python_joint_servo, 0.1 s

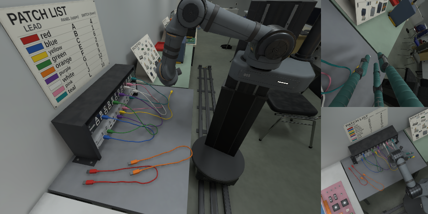R joints -2 74 65 103 111 -60 91, 107 -423 114, -73 -29 -62, -58 -23 78, 30. Torso joints 830. Base. Camera 843 -49 576, -66 -41 -63, -52 86 -1
arm.servo_j([-0.029, 1.299, 1.130, 1.801, 1.945, -1.056, 1.580])
arm.gripper.move(0.030)
torso.move(0.830)
base.move(0.000, 0.000, 0.000)

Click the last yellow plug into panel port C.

arm.servo_j([0.070, 1.224, 1.251, 1.658, 2.019, -1.082, 1.568])
